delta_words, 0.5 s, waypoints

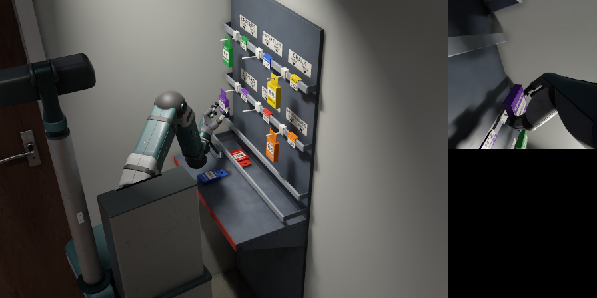R -37 1044 1803, 69 -64 34, -44 1 90, 32, tips 17 15 124, 15 78 125, 6 45 63. Base. Camera 1287, -2 57 82, 100 3 0

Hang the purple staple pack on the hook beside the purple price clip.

R right 21 down 4 away 11 cw 1 tipleft 1 close 15t501514498i501487498m500500500 B500500500
